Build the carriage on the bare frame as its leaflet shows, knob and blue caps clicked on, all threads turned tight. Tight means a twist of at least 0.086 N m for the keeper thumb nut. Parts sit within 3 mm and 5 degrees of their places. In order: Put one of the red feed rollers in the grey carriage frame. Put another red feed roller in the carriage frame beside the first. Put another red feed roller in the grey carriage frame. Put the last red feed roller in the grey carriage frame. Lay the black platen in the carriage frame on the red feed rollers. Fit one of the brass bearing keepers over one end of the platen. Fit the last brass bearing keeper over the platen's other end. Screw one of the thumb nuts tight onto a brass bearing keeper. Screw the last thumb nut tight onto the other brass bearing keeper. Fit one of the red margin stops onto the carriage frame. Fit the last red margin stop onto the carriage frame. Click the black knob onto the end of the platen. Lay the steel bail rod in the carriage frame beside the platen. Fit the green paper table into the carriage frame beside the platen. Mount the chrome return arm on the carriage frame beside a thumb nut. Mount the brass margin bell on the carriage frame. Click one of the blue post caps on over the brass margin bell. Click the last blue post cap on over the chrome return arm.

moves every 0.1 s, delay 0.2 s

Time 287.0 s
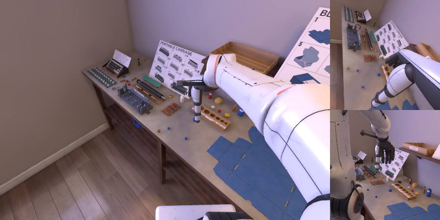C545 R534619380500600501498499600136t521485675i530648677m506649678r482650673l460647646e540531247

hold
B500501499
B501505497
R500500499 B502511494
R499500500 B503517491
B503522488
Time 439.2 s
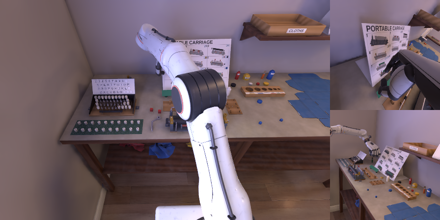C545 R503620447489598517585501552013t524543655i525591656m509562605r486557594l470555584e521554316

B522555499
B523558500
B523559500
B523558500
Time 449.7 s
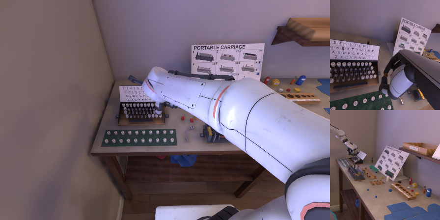C545 R499626381482598510551501586002t525549654i527580656m509564589r485560580l469559573e542530256

B477441501
B478442501
B480447501
B483454501
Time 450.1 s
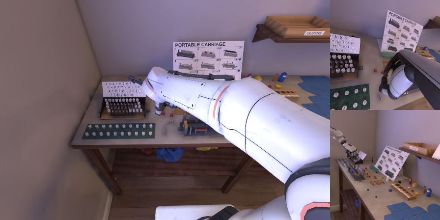C545 R499626381482598510551501586002t525549654i527580656m509564589r485560580l469559573e539530258

B486463501
B489473500
B493483500
hold
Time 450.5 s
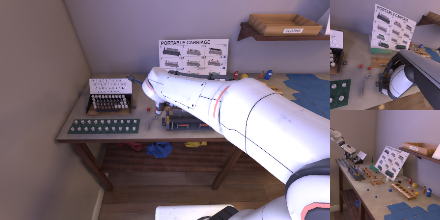C545 R499626381482598510551501586002t525549654i527580656m509564589r485560580l469559573e541530257

hold
hold
hold
hold
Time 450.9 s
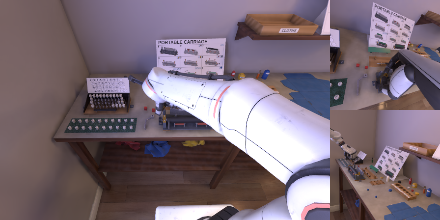C545 R499627381482598510551501586002t525549654i527580656m509564589r485560580l469559573e542530256

R505514500
R509527501501500501500
R507522501
hold
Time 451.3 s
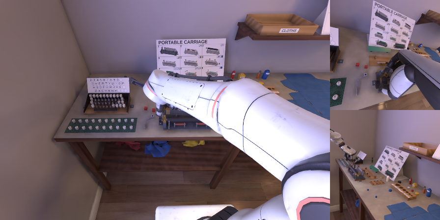C545 R500631381482598510551501586002t525549654i527580656m509564589r485560580l469559573e542530257

R501499499
hold
R501500499
R500504500
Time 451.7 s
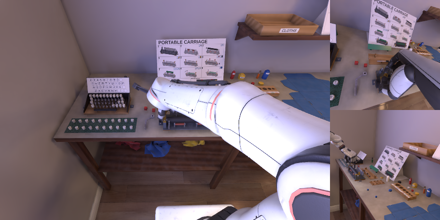C545 R501634381481598511551500586002t525549654i527580656m509564589r485560580l469559573e541530258

R500507500t503509497i501491496r500501499
R500508500500501500500
R501505500
R501503500
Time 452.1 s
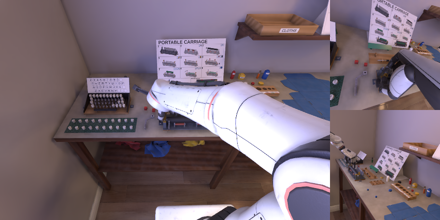C545 R501637381481598511552500586002t526549654i526581656m509564589r486561580l469559573e541530259

hold
hold
hold
R500499499500510500500t499505498i501496498m500500499r500501499l500501499
R500499499500522500500t499504498
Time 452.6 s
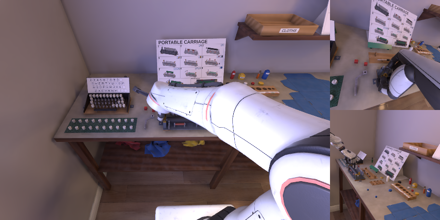C545 R501638381482598511552500585002t527549655i526580656m509564589r486561580l469559572e540530260

R500500499500534500500t499505497i501495498
R500500498500542500500t500507497i501494497l501500500
R499500498500545499500t501509496i501493497m500500501
R499500498499543499500i501493496
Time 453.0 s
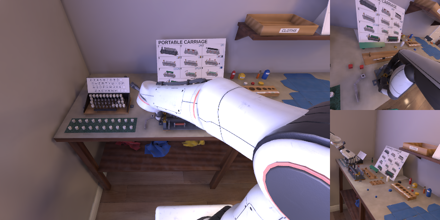C545 R501638381485597516575500566003t526548655i526580657m509564588r486562579l468560572e537530266

R499500499499533500500t501510496i501492496
R500500499499522500500
R501497499499511500500
R501496499
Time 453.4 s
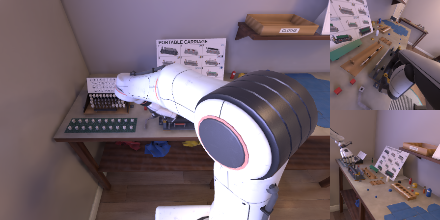C545 R501638381497597522599500512002t525549654i526580656m509564589r486562579l469560572e525534281

R501496499500500501500
hold
hold
R501498499500500500500t501507497i501493497
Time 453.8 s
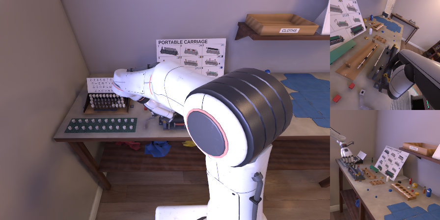C545 R501638381499598522600501502002t525549655i526580657m509564589r486562579l469560572e523535284

Rt500502499i500498499
R501498499t500499500i500501500
R502498500t500499500
R506497504496500500500t500498499i500502499
R510495509492500500500t501498499i500502499
R512497510491500500500t501498499i500504500
